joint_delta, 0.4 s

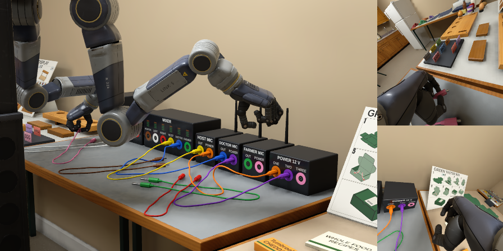R joints 48 14 16 111 20 -84 -12, 360 -521 211, 24 5 -97, 71 -69 15, 12, tips 17 28 106, 17 66 107, 7 43 74, -10 40 66, -22 39 59. L joints 52 24 -51 72 -17 -105 133, 394 447 35, 15 16 -98, 74 -67 0, 0, tips 18 -36 105, 19 -57 107, 6 -43 67, -10 -40 59, -21 -40 54. Torso joints 682. Base. Camera -682 -1476 504, 63 75 -20, 76 -64 0

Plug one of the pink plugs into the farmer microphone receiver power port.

R500502500501499498501501t499500500i500500501m500500500r500500500l500500500 L519446516712434398354500t503478485i505523483m500499496r500499498l500499497 T499 B500500500
